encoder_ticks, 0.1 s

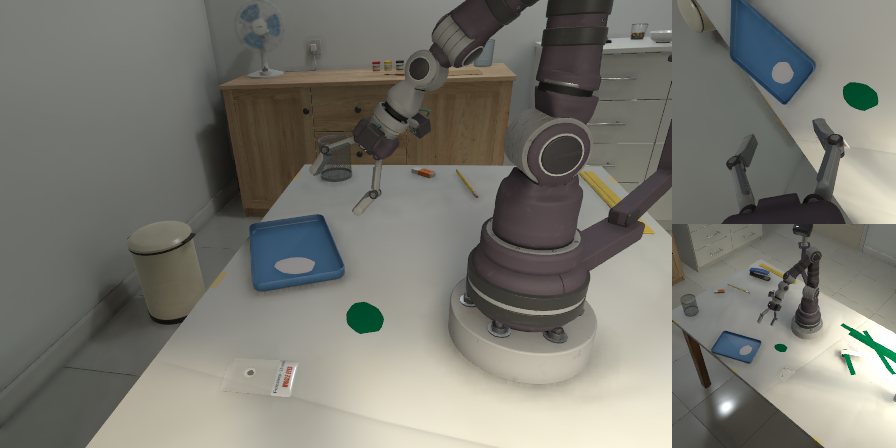R joints -57 -10 -41 145 -10 9 81, 219 119 921, 44 41 -79, -74 -33 -59, 70. Camera -249 417 1147, 76 -47 -45, -55 -83 -6
1402,1929,1584,3700,1931,2151,2974,70

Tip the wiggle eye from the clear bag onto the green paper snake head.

1341,2078,1670,3703,1926,2017,2811,67
